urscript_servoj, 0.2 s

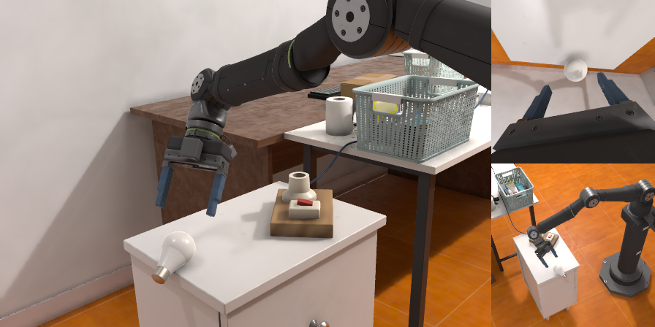R joints -86 81 26 31 91 53, -45 731 93, -54 -23 -81, 47 -88 -6, 90. Camera -519 27 450, 63 71 -32, 74 -67 -4
servoj([-1.5005, 1.4100, 0.4505, 0.5467, 1.5950, 0.9220])
rq_move(47)

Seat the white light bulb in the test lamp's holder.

servoj([-1.5028, 1.4285, 0.4286, 0.5550, 1.6147, 0.9833])
